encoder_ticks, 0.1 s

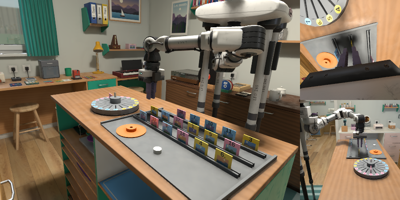R joints -36 106 87 117 75 85 24, 638 -175 103, 1 -1 -100, -97 25 -2, 14. Torso joints 625. Base. Camera 1288 346 336, -74 -60 -29, -63 77 2
1638,3256,3041,3374,2902,3011,2320,14,625,0,0,2048

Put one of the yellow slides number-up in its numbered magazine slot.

1602,3243,3057,3396,2921,3001,2337,14,625,0,0,2048
